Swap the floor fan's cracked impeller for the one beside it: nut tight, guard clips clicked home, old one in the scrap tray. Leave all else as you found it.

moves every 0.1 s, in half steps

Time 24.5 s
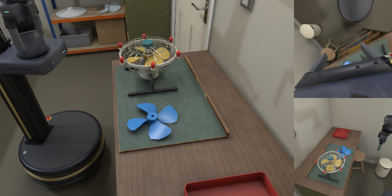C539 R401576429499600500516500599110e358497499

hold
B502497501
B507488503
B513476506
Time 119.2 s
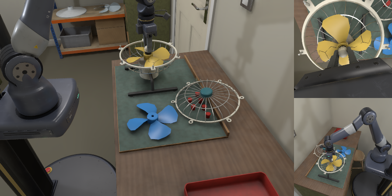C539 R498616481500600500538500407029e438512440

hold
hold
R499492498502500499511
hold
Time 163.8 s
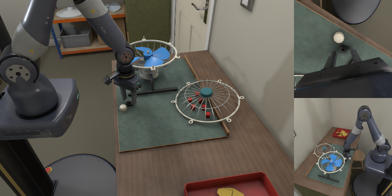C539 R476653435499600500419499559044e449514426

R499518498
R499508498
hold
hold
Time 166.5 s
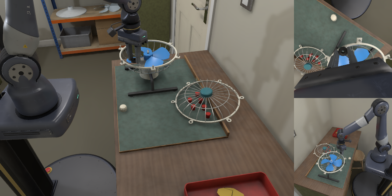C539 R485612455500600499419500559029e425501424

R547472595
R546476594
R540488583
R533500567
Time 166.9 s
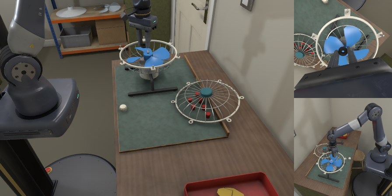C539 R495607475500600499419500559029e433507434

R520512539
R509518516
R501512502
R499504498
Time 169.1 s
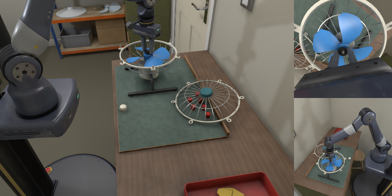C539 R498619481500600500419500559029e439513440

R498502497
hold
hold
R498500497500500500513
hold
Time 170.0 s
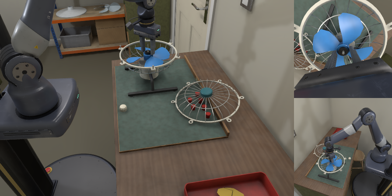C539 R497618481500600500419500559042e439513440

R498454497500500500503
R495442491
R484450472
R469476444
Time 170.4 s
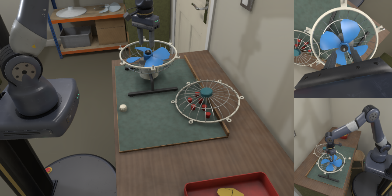C539 R495608477500600500419500559045e435508436

R457494419
R450500407
R449500405
R449500405
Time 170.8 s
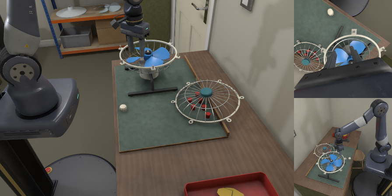C539 R485608457500600500419500559045e425501425

R455518415
R462546427
R468568438
R469580440
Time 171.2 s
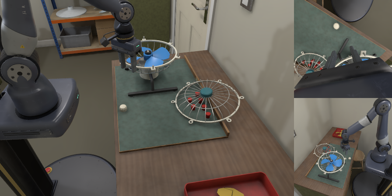C539 R477619442500600500419499559045e421499420

R470586441
R470590443
R474584450
R478578457
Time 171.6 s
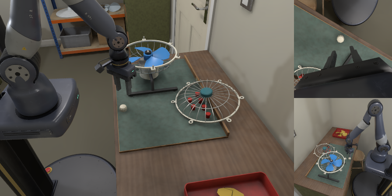C539 R471638430499600500419499559045e432503420

R483562466
R488540479
R493520488
R497506495
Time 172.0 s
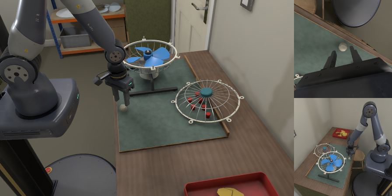C539 R469646426499600500419499559045e440508419

hold
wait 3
R501500502
hold
hold
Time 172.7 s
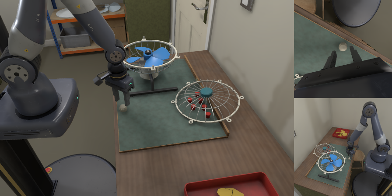C539 R469646427499600500419499559045e440508420

hold
R499510498
R499522498
R499532498
R500536500
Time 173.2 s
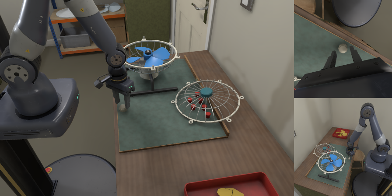C539 R469650427499600500419499559045e445510421

R500530500
R499520498
R499508498
hold
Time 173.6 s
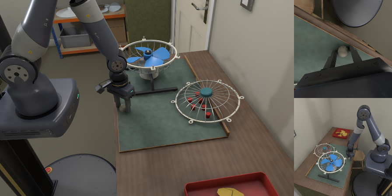C539 R469655427499600500419499559045e449514422

hold
R499500498500500500460
R499500498500500500460
R499500498500500500460
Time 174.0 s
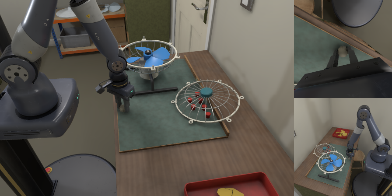C539 R469655427499600500419499559032e449514422

hold
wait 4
R499482503
R501462506500496500500
R507434517500488500500
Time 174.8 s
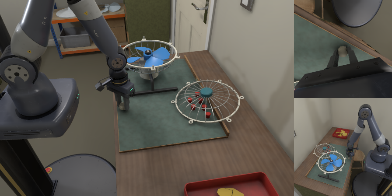C539 R470651427499600500419500558031e446511421

R514414529502480499500
R520406539502474499500
R524406546500470500500
R526406550500466500500
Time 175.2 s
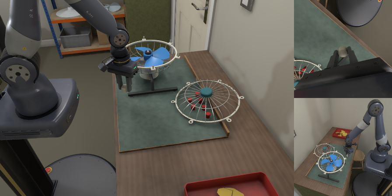C539 R474632435500600500409500542031e429502421

R527408552500466500500
R528422553500466500500
R530438557500464500500
R530456559500462500500
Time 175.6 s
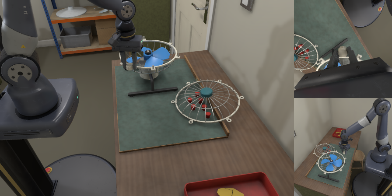C539 R480615447500600500401500517031e422500421

R531470556500462500500
R531480556501462502500
R530482559503462501500
R530484559502462499500
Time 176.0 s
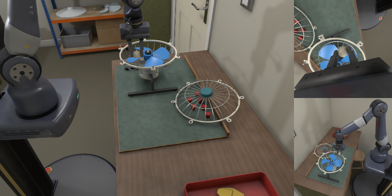C539 R487610460499600500401499488031e426502426

R530484557501462497500
R530484557500462500500
R531486556500462500500
R530494554502462499500
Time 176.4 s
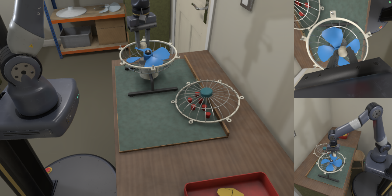C539 R494607473500600499408499460031e432506433

R525504548502466499500
R516514532500478500500
R508518514500490500500
R502512503
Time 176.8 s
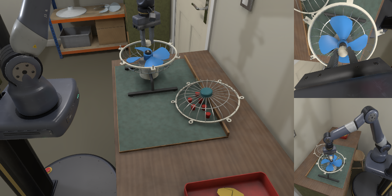C539 R498609481499600499417499445031e436510438

R499502498502500499500
hold
R498498497
hold
hold
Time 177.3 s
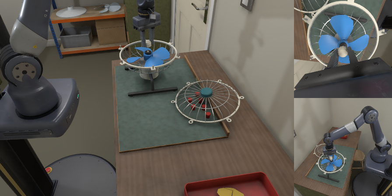C539 R498610481500600500417500445031e436510438

R498498497
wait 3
R498508497
R498518497
R499522498
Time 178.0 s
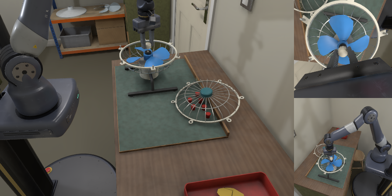C539 R498613481500600500417500445031e437510438

R499520498
R499516498
R499512498
R499506498
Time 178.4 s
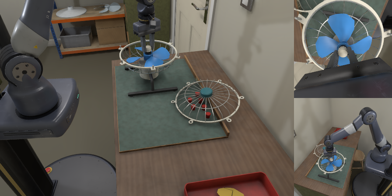C539 R498616481500600500417500445031e438512439

R498502497
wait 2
R498502497500516500500
R498502497500538500500
R498502497500566500500
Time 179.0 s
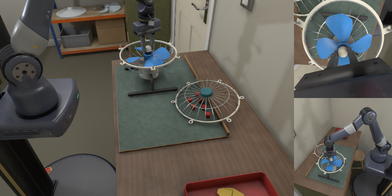C539 R498616481500600500410500456031e438512439

R498502497500588500500
R498502497500600500500
R498502497500602500500
R498502497500604500500
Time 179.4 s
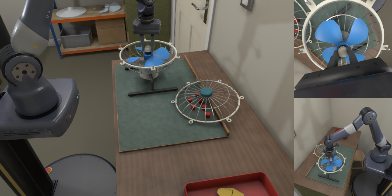C539 R498616481500600500403500523031e438512439

R498502497500604500500
R498502497500604500500
R498502497501602502500
R498502497501604502500
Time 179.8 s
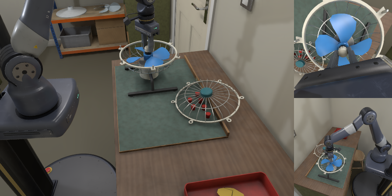C539 R498616481500600500446500584031e438512439

R498502497500604500500
R498502497502604499500
R498502497503604501500
R498502497501602502500
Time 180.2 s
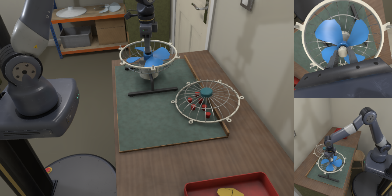C539 R498616481500600500518500598031e438512439

R498500497501604502500
R498500497502604499500
R498500497502602499500
R498500497501602502500
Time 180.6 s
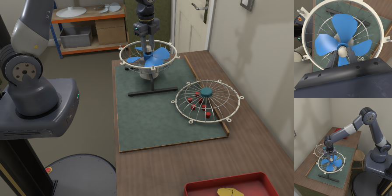C539 R498616481500600500581500558031e438512439

R498500497500602500500
R498500497500602500500
R498500497500604500500
R498500497500602500500
